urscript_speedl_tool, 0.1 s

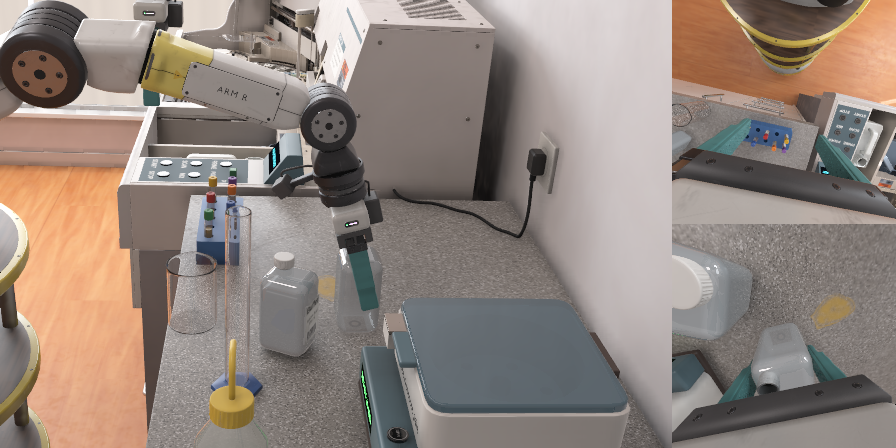R 75 608 1077, 26 97 3, -12 0 99, 73. L -267 416 1352, 0 100 0, -8 0 100, 110. Camera 672, 2 43 90, 100 -6 0

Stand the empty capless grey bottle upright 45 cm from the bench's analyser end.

speedl(in_tool([0.000, 0.000, 0.000, 0.00, 0.00, 0.00]), a=5) # right
rq_move(1) # right
speedl(in_tool([0.000, 0.000, 0.000, 0.00, 0.00, 0.00]), a=5) # left
rq_move(0) # left
